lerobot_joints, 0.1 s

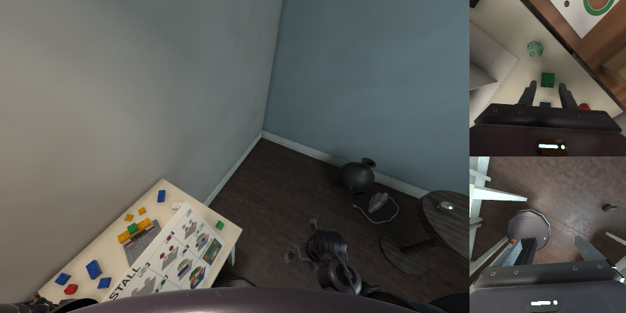R joints -41 -7 8 130 -5 -88 -6, 242 -250 117, 0 0 -100, 0 -100 0, 110. L joints 39 100 -118 107 -11 -9 92, 100 493 54, 0 0 -100, -9 100 0, 45. Torso joints 944. Base. Camera 130 1 803, 67 -1 -75, -2 -100 0
{"right_j1.pos": -41.4, "right_j2.pos": -7.0, "right_j3.pos": 8.2, "right_j4.pos": 129.8, "right_j5.pos": -5.1, "right_j6.pos": -88.0, "right_j7.pos": -5.6, "right_grip.pos": 100, "left_j1.pos": 39.2, "left_j2.pos": 100.3, "left_j3.pos": -118.2, "left_j4.pos": 107.3, "left_j5.pos": -11.3, "left_j6.pos": -9.3, "left_j7.pos": 91.8, "left_grip.pos": 41, "t1.pos": 944.1, "forward.pos": 0.0, "left.pos": 0.0, "turn_left.pos": 0.0}

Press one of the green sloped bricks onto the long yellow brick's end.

{"right_j1.pos": -41.4, "right_j2.pos": -7.0, "right_j3.pos": 8.2, "right_j4.pos": 129.8, "right_j5.pos": -5.1, "right_j6.pos": -88.0, "right_j7.pos": -5.6, "right_grip.pos": 100, "left_j1.pos": 39.3, "left_j2.pos": 100.0, "left_j3.pos": -118.1, "left_j4.pos": 107.2, "left_j5.pos": -11.5, "left_j6.pos": -9.3, "left_j7.pos": 91.9, "left_grip.pos": 41, "t1.pos": 944.1, "forward.pos": 0.0, "left.pos": 0.0, "turn_left.pos": 0.0}
